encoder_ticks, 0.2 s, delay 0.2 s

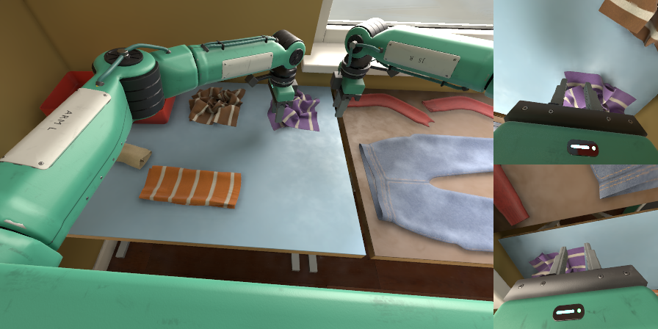R joints 92 34 -103 76 -86 79 -48, 707 -231 86, 1 0 -100, -100 0 -1, 34. L joints 85 0 -97 54 90 -82 -23, 706 -50 52, -1 1 -100, 97 23 -1, 34. Torso joints 552. Base. Head 4 54. Camera 130 4 573, 58 4 -81, 7 -100 0
3100,2431,881,2909,1073,2950,1497,34,3018,2053,950,2659,3071,1113,1788,34,552,0,0,2048,2095,2662

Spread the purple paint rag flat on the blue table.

3100,2431,881,2909,1073,2950,1497,34,2992,2047,944,2641,3053,1132,1843,34,552,0,0,2048,2095,2662
